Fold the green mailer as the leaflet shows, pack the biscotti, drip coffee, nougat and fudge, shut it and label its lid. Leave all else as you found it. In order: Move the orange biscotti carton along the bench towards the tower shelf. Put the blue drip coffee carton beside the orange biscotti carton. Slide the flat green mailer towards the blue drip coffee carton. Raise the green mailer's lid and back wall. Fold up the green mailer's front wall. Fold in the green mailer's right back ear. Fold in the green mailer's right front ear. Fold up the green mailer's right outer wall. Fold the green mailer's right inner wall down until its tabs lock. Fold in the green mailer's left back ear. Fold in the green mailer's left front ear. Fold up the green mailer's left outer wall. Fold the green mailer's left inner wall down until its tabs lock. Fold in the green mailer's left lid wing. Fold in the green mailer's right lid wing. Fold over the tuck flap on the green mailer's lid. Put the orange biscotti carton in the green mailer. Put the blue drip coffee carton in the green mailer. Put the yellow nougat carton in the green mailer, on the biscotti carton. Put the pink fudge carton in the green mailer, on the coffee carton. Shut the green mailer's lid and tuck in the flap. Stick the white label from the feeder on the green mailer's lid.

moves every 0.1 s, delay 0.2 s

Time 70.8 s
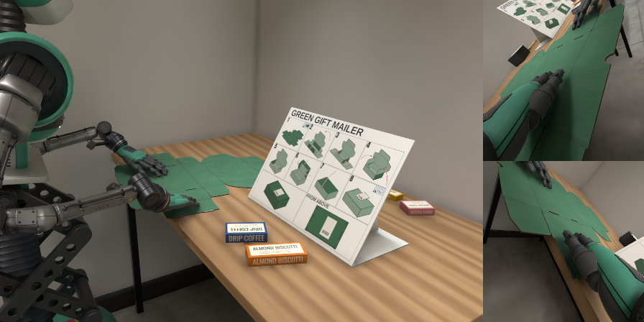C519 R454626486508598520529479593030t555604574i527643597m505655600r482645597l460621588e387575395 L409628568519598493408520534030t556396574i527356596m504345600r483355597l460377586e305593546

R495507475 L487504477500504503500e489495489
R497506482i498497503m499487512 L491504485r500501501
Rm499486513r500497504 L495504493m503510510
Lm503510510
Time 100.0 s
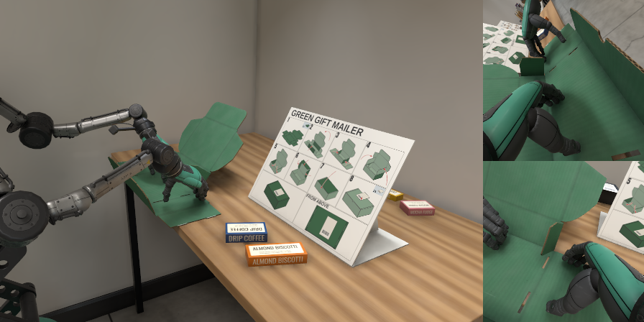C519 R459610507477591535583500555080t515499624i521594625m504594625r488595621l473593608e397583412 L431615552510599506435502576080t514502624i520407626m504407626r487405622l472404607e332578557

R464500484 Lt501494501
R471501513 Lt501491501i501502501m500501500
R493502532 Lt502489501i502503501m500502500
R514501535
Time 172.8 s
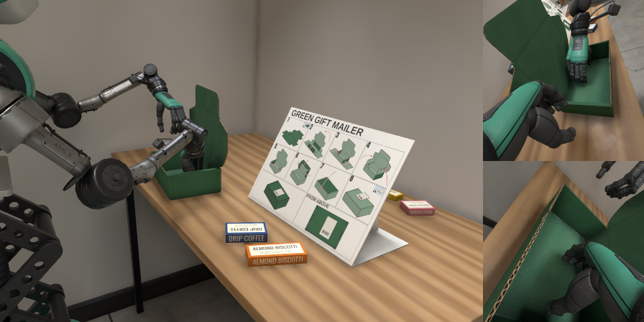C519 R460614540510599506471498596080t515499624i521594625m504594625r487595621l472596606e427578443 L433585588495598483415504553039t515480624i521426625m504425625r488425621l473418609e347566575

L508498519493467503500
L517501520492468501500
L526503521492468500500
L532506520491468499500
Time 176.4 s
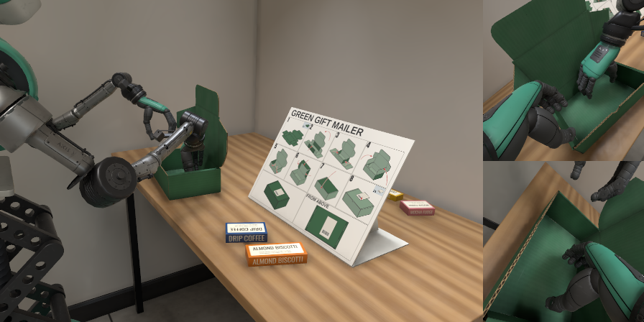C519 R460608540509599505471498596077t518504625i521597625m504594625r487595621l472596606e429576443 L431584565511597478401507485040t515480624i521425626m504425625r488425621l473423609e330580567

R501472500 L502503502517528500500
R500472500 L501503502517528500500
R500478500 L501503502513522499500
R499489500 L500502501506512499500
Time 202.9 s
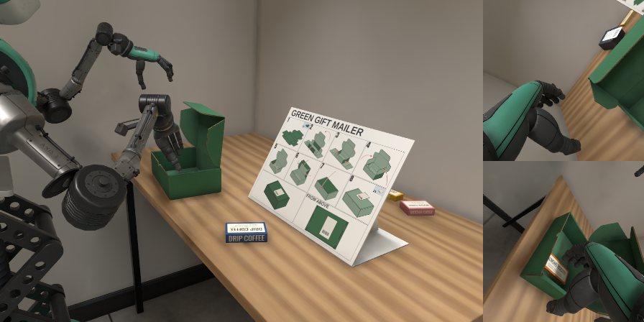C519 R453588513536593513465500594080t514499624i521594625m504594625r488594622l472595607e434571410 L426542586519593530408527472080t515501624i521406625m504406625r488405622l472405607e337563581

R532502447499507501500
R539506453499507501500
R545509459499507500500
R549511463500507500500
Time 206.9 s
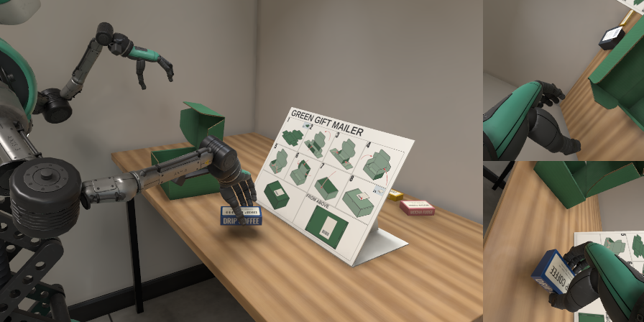C519 R500602466538593502491501600053t516511625i521579625m504579625r487578621l472575609e428559383 L426542586518593531408527472080t515501624i521406625m504406625r488405622l472405607e337563581

R448480538500494500500
R448480539500494500500
R449480539500494501500
R453483542500494501500
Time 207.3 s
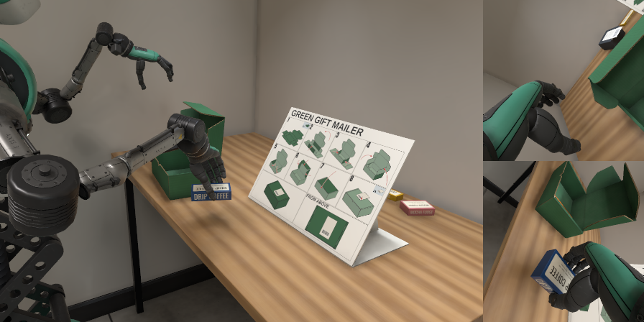C519 R479593481538592506483501599053t516511625i521579625m504579625r487578621l472575609e427557382 L426542586518593531408527472080t515501624i521406625m504406625r488405622l472405607e337563581

R458488548500494500500
R463493555500494500500
R469497559501494500500
R473500561501494501500
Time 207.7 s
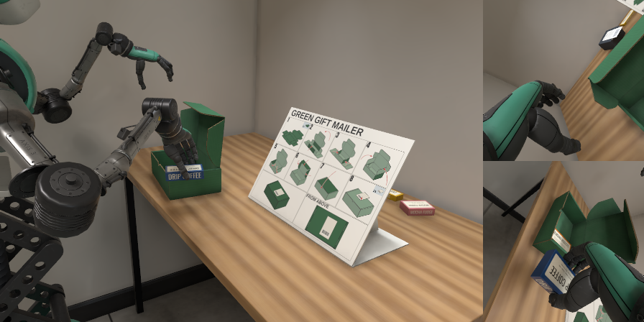C519 R460587498537593508476501597053t516511625i521579625m504579625r487578621l472575609e431563392 L426542586518593531408527472080t515501624i521406625m504406625r488405622l472405607e337563581

R475502562500494500500
R475502562500494500500
R475502562501493500500
R476502562501494500500
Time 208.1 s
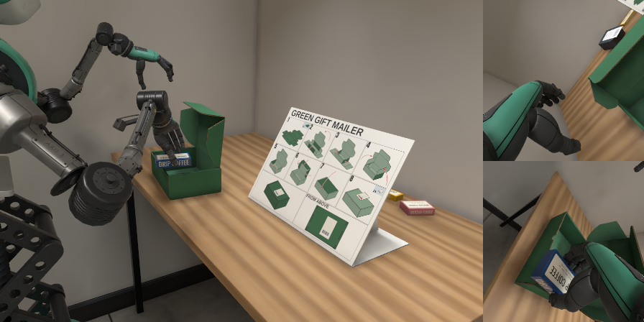C519 R449587523536593511468501595053t516511625i521579625m504579625r487578621l472575609e435571415 L426542586518593531408527472080t515501624i521406625m504406625r488405622l472405607e337563581

R477503561501494500500
R489503555501495500500t499514499r501498500
R509504543501496500500
R525509530
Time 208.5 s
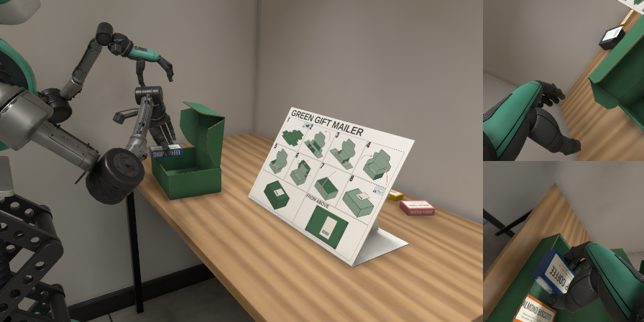C519 R440588545534593514461501592053t516511625i521579625m504579625r487578621l472575609e434572440 L426542587518593531408527472080t515501624i521406625m504406625r488405622l472405607e337563581

R530517519
R524526510
R515535504
R507540500
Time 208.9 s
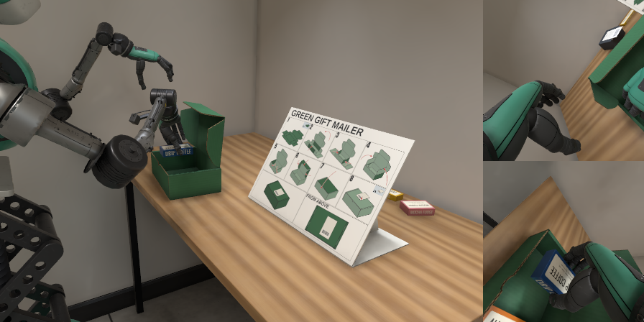C519 R447593561534593515457501590053t515511625i521579625m504579625r488578621l472575609e433568452 L426542587518593531408527472080t515501624i521406625m504406625r488405622l472405607e337563581

R504539499
R503532499
R502526500
R501516500
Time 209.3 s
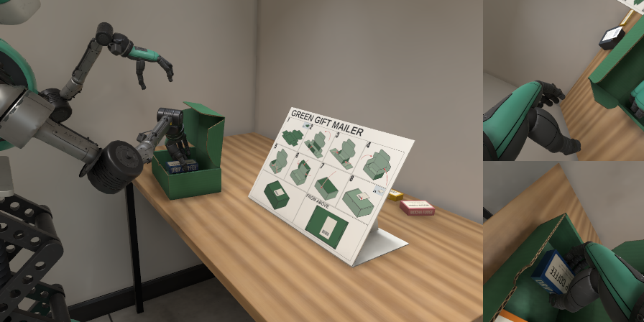C519 R449606561534593515458501591053t515511625i521579625m504579625r488578621l472575609e430571452 L426542587519593531408527472080t515501624i521406625m504406625r488405622l472405607e337563581

R500508500
Rt501515498i499494500m501497500
hold
hold
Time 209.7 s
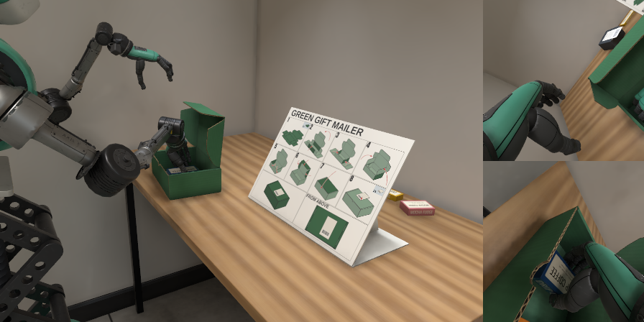C519 R450613562534593516458500591053t515511625i520578625m504578625r488578621l472575609e429573452 L426542586519593531408528472080t515501624i521406625m504406625r488405622l472405607e337563581

R501500501500500500500
hold
hold
hold
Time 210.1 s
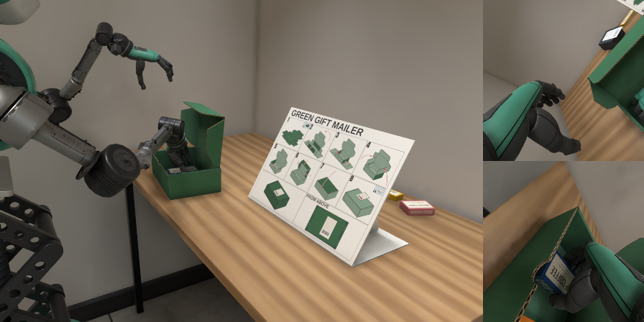C519 R450613562534593517457499590053t515511624i520579625m504579625r488578621l472575609e429573452 L426542586519593531408527472080t515501624i521406625m504406625r488405622l472405607e337563581

hold
R500499500500500500500
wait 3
R500500500t500509500i500495500m500497500r500499500
Rt500502500i500499500m500499500
Rt500499500i500501500m500501500r500501500l500501500
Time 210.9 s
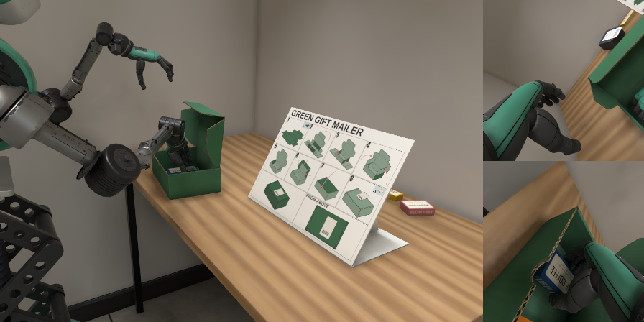C519 R450613562534593517457499590053t516511624i520579625m504579625r488578622l472575609e429573452 L426542587519593531408527472080t515501624i521406625m504406625r488405622l472405607e337563581

Rt500499500i500502500m500502500r500502500l500502500
Rt500499500i500502500m500503500r500503500l500503500
Rt500498500i500503500m500503500r500503500l500503500
Rt500494500i500508500m500507500r500508500l500510500
Rt500494500i501511500m500508500r500510500l500514499
Ri501511500
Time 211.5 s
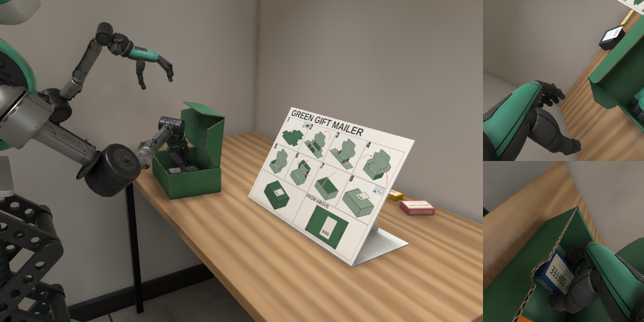C519 R450613562534593517457499590059t515508624i520582625m504583626r488582622l472579609e429573452 L426542587519593531408527472080t515501624i521406625m504406625r488405622l472405607e337563581

Rt500499500i501507499
hold
Ri500498500
R500497499i500496501
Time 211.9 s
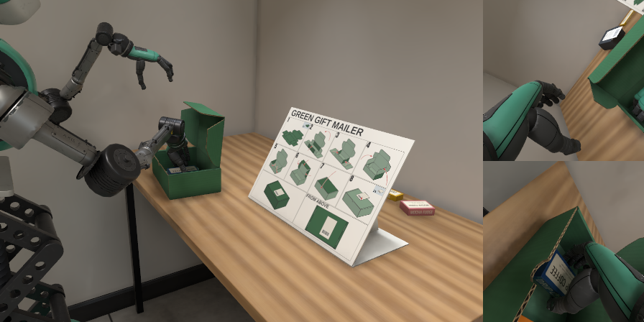C519 R450613562534593517457499590074t515503624i521594625m504590626r488591622l472592608e429573452 L426542587519593531408527472080t515501624i521406625m504406625r488405622l472405607e337563581

R499490498499500500500
R499480497i500498500
R497465498499500500500
R492455496
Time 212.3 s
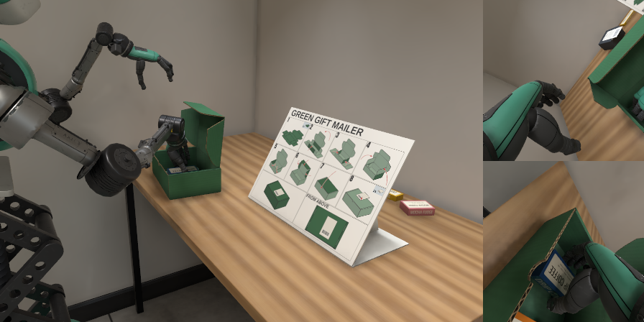C519 R450610561534593516457500590072t515503624i521591626m504590626r488591622l472592608e429573452 L426542587519593531408527472080t515501624i521406625m504406625r488405622l472405607e337563581

R482453492
R471461485
R464469474
R463474462
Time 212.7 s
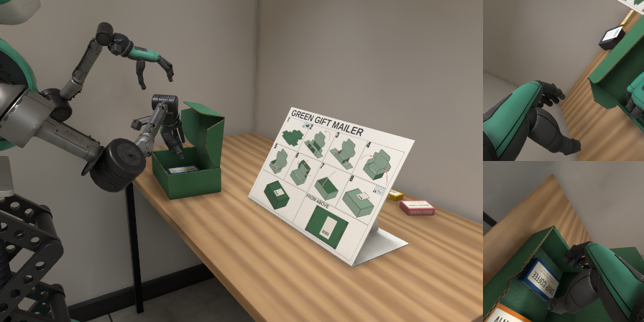C519 R446595560534593516457500590072t515503624i521590625m504590626r488591622l472592608e432570451 L426542587519593530408527472080t515501624i521406625m504406625r488405622l472405607e337563581

R469475452499501500500
R480475446500502500500
R494477443501506501500
R509480444502512502500
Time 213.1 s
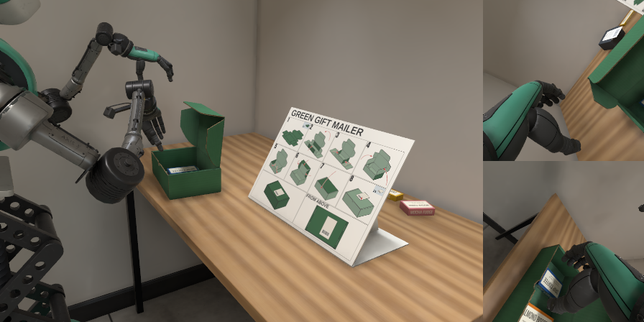C519 R433583546534593516458500591072t515503624i521590625m504590626r488591622l472592608e434572441 L426542587519593530408527472080t515501624i521406625m504406625r488405622l472405607e337563581

R526485448504520502500
R540490453506526503500
R547493456507528503500
R548493457507528503500
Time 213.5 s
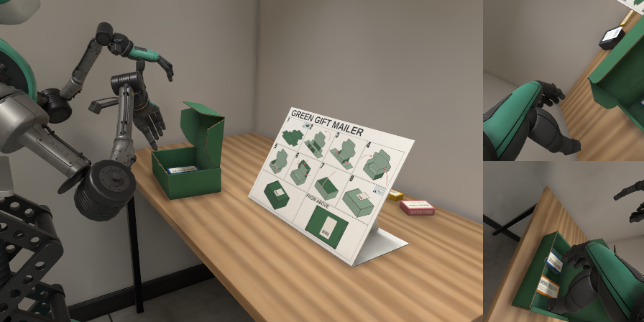C519 R438575521536592514477494597072t515503624i521590625m504590626r488591622l472592608e435573422 L426542587519593530408527472080t515501624i521406625m504406625r488405622l472405607e337563581

R548493457507528502500e488497462
R547493457507528502500
R547493457507529502500
R548492457507529502500
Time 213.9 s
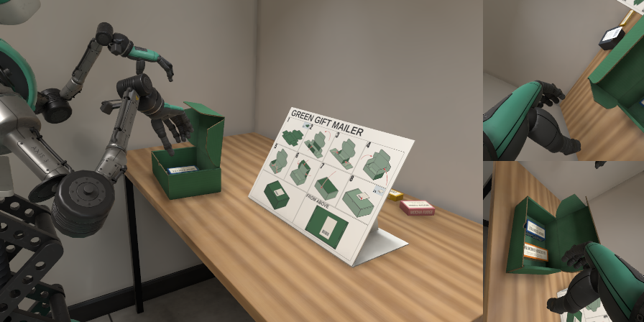C519 R457572504536593510516483597072t515503624i521590625m504590626r488591622l472592608e431571404 L426542587519593530408527472080t515501624i521406625m504406625r488405622l472405607e337563581

R548493457507528502500
R543494462506525502500
R526497477503515501500
hold
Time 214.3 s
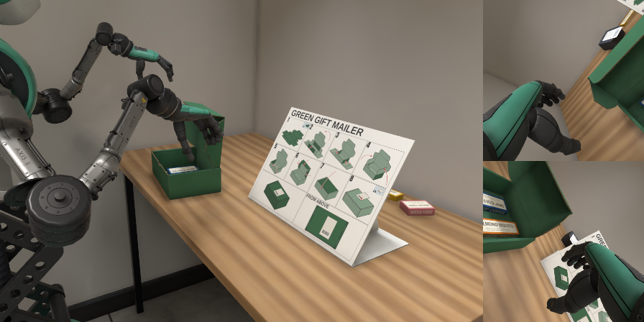C519 R477569487535594506552475582072t515503624i521590625m504590626r488591622l472592608e427569393 L426542587519593530408527472080t515501624i521406625m504406625r488405622l472405607e337563581

hold
hold
hold
R500497500 L499497500
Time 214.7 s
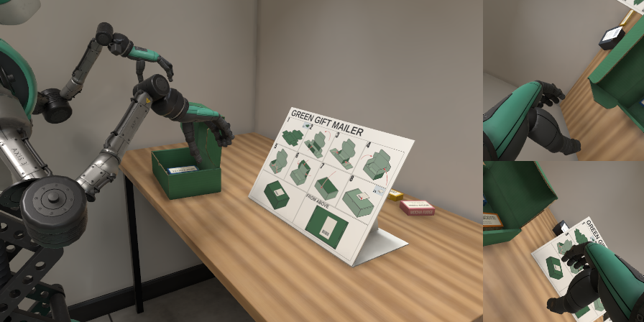C519 R481568483535594505559474577072t515503624i521590625m504590626r488591622l472592608e426569391 L426542587519593531408527472080t515501624i521406625m504406625r488405622l472405607e337563581

R500491500e499494502 L499491500e499492499
R499484500e497485501 L499483500e497483497
R499477500e496476499 L499476499e496475496
R498474499e497474499 L498474499e497474496
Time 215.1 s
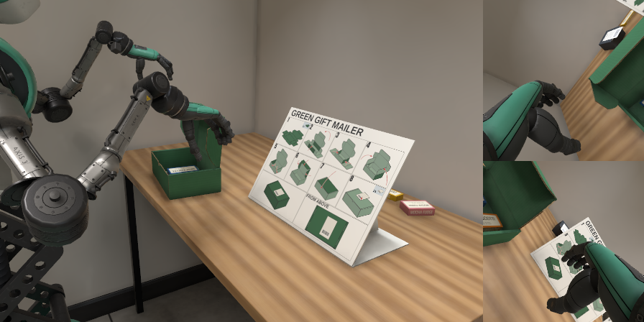C519 R481566483535594505559474577072t515503624i521590625m504590626r488591622l472592608e426568391 L426540587519593531408527472080t515501624i521406625m504406625r488405622l472405607e337562581

R499471499500501499500e499474501 L499472499e499473497
R500473500e499475501 L501473500e499474497
R501476501500500500500e498476500 L501476500e498475497
R501478501e497476500 L500478500e496477497
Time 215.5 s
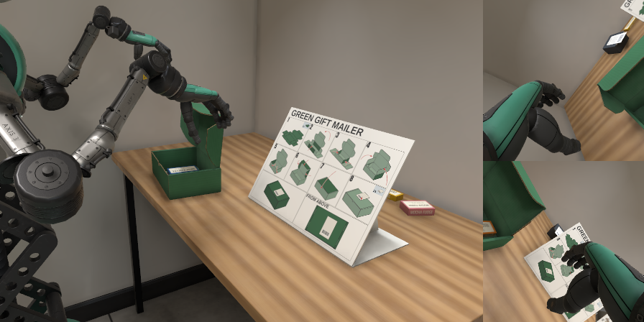C519 R481555483536593504559474576072t515503624i521590625m504590626r488591622l472592608e425558392 L425528586519593531408528472080t515501624i521406625m504406625r488405622l472405607e336551580

R500478500e497476499 L500479500e496477497
R499478499e497477499 L500478500e497477497
R499479500e497477500 L500478500e497477497
R500478500e498477500 L500478500e497477497
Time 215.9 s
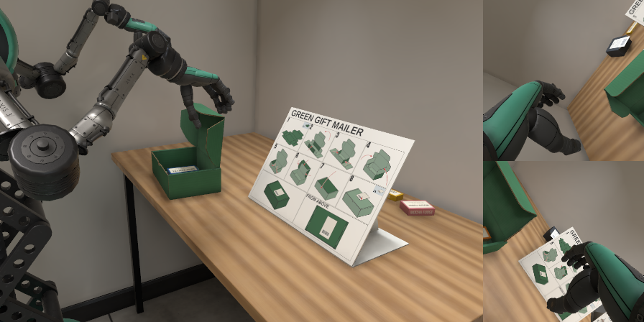C519 R481545483535593505559474576072t515503625i521590625m504590626r488591622l472592608e425548392 L426519586519593530408527472080t515501624i521406625m504406625r488405622l472405607e336541578

R501479500e498477500 L500479500e497478497
R500480500e498478500 L500480500e497479497
R500480500e498477500 L501479500e498478498
R500479500e498477500 L501479501e498478498
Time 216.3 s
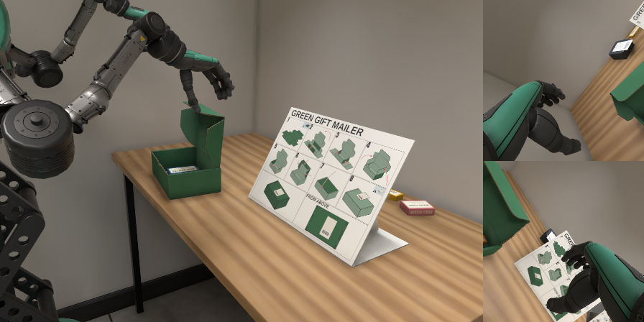C519 R481537483535593505559474576072t515503625i521590625m504590626r488591622l472592608e424539392 L426510586519593531408527472080t515501624i521406625m504406625r488405622l472405607e335531577

R500482500e497478499 L500482500e497480497
R500488500500500501500e496481499 L500489500e495484497
R500495500e497489499 L500495500
hold
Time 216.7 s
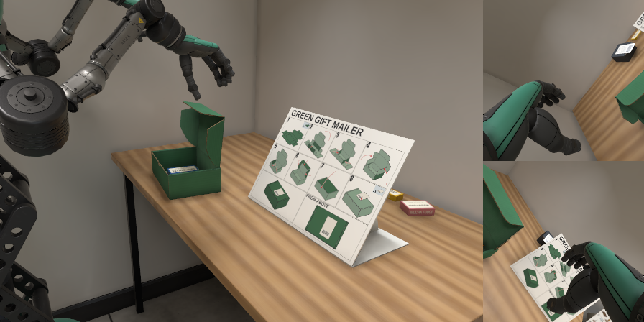C519 R481529483535593505559474576072t515503624i521590625m504590626r488591622l472592608e423529392 L426503587519593530408527472080t515501624i521406625m504406625r488405622l472405607e334522576

hold
hold
hold
hold
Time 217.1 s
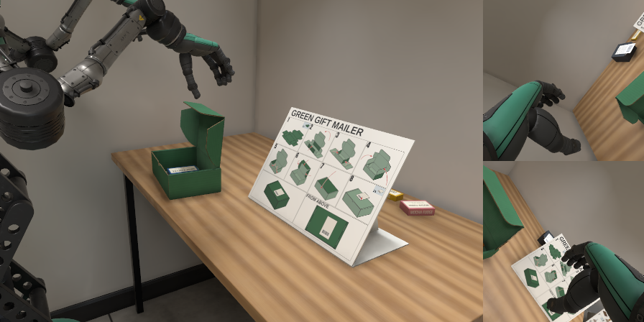C519 R481529483534594504559475576072t515503624i521590625m504590626r488591622l472592608e422527391 L426502587518593530408527472080t515501624i521406625m504406625r488405622l472405607e333520576

B500499502
B499495508
B499489518
B498482528
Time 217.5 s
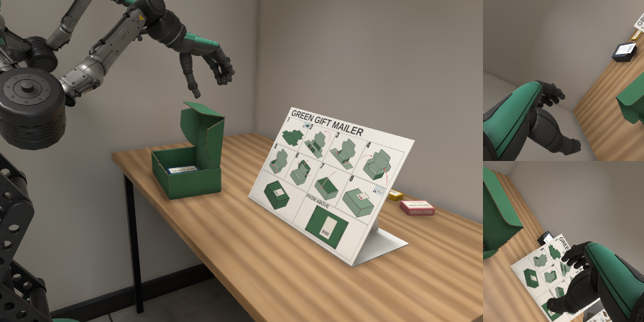C519 R481528483535594505559474577072t515503624i521590625m504590626r488591622l472592608e422527391 L425502587518593531408527472080t515501624i521406625m504406625r488405622l472405607e333520576

B498476538
B497471547
B497466557
B497461564
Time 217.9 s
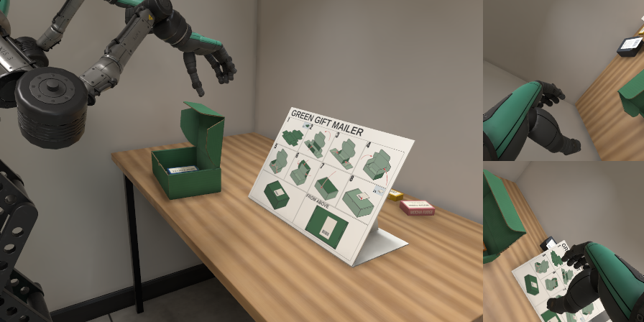C519 R483528489534594507552475581072t515503624i521590625m504590626r488591622l472592608e430527392 L418502587516593532411527464080t515501624i521406625m504406625r488405622l472405607e328520569

B498456571
B498453576
B497450581
B497448584
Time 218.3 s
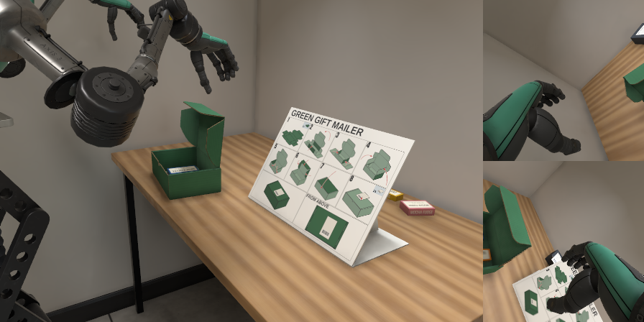C519 R484528500532594514536474590072t515503625i521590625m504590626r488591622l472592608e450527395 L403502585510593534419528448080t515501624i521406625m504406625r488405622l472405607e318520552

B497447587
B498447587
B497447586
B497448584
